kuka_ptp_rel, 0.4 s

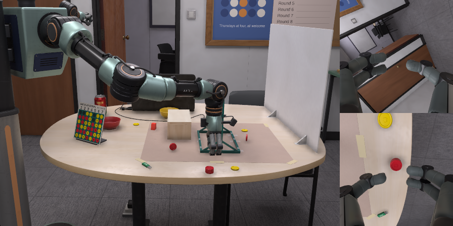R joints 1 64 73 64 -83 115, 398 -638 79, 1 -1 -100, -65 -76 0, 32, tips 0 -25 129, 12 24 130, -12 24 131. L joints 40 33 118 1 -100 -1, 603 460 488, 76 50 -42, -57 19 -80, 32, tips 0 25 130, 12 -24 131, -12 -24 131. Torso joints 698. Base. Camera -554 -1341 570, 69 67 -28, 70 -72 0

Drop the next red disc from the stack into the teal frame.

R: PTP_REL {A1 0.32, A2 -1.03, A3 -1.44, A4 -0.24, A5 0.47, A6 -1.54}
R: GRIP(32.1)
L: PTP_REL {A1 0.03, A2 -0.08, A3 0.06, A4 -0.09, A5 -0.07, A6 -0.06}
